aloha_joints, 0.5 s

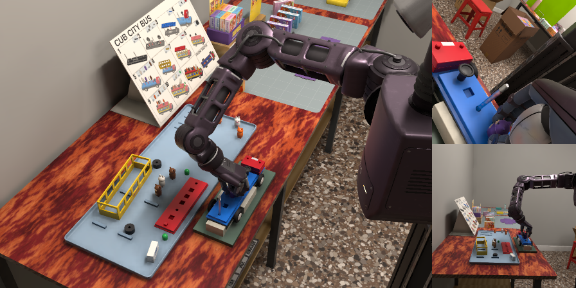R joints 88 36 -128 90 119 -77 -139, 373 -192 71, -1 0 -100, -100 0 1, 12, tips 12 26 105, 20 50 106, 5 50 105, -8 35 49, -18 35 44. Torso joints 708. Base. Camera 332 675 987, 7 -75 -66, -100 -10 0
[1.542, 0.637, -2.235, 1.579, 2.070, -1.338, -2.422, 0.14, 0.012, 0.026, 0.105, 0.020, 0.050, 0.106, 0.005, 0.050, 0.105, -0.008, 0.035, 0.049, -0.018, 0.035, 0.044, 0.708, 0.000, 0.000, 0.000]

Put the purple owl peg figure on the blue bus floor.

[1.540, 0.635, -2.235, 1.576, 2.070, -1.338, -2.424, 0.32, 0.012, 0.018, 0.105, 0.020, 0.059, 0.106, 0.005, 0.059, 0.105, -0.008, 0.035, 0.051, -0.018, 0.035, 0.044, 0.708, 0.000, 0.000, 0.000]
